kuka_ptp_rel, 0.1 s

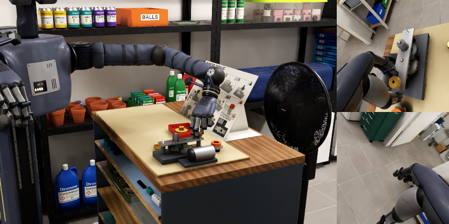R joints 3 113 15 121 97 -62 39, 454 -353 306, 0 0 -100, 100 0 0, 96, tips 15 -12 123, 21 106 124, 4 106 125, -13 107 122, -28 104 102. L joints 89 52 -98 68 128 -70 -76, 586 308 93, 0 2 -100, -12 99 2, 32, tips 15 -24 124, 24 -70 125, 6 -70 125, -10 -40 63, -21 -38 57. Torso joints 663. Base. Camera 1283 -883 590, -55 78 -29, 82 58 0

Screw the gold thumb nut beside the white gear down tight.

R: PTP_REL {A1 -0.02, A2 0.03, A3 0.00, A4 0.06, A5 -0.04, A6 0.03, A7 0.08}
L: PTP_REL {A1 2.45, A2 2.57, A3 -3.55, A4 5.68, A5 -4.94, A6 7.69, A7 13.13}
L: GRIP(31.7)
L: SET_ring({ring_x 0.0, ring_y 0.0, ring_z 1.3})
